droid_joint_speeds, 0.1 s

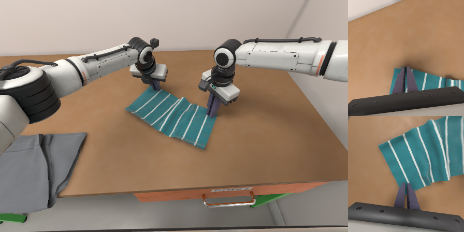R joints 88 26 -108 75 94 -72 -72, 538 -157 819, 0 0 -100, 85 52 0, 7. L joints 77 7 -92 44 73 -58 28, 694 67 818, 38 -10 -92, -25 -97 0, 7. Torso joints 362. Base. Head -1 53. Camera 144 -1 1323, 61 -1 -80, -2 -100 0

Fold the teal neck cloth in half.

[0.00, 0.00, 0.00, -0.01, 0.00, 0.00, 0.00, 0.93, -0.02, -0.02, 0.00, -0.04, 0.00, 0.01, -0.02, 0.93, -0.001, 0.000, 0.000, 0.00, 0.00, 0.00]
